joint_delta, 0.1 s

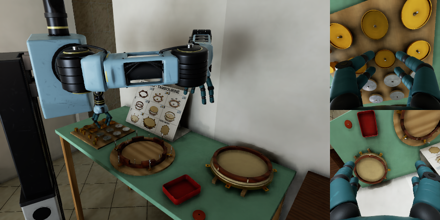R joints 92 31 -83 85 -89 98 144, 522 -126 363, 0 0 -100, 0 100 0, 112, tips 19 -66 131, 19 66 131, -19 66 131, -19 -66 131. L joints 48 93 -106 105 -108 34 26, 239 477 39, 0 -1 -100, 99 11 0, 40, tips 19 28 131, 19 -28 131, -19 -28 131, -19 28 131. Torso joints 862. Base. Camera 8 -817 651, 43 82 -38, 89 -46 0

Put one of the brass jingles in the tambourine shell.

R500501500501500500500500 L490479492481489481515501t500500500i500499500m500499500r500500500 B500500500
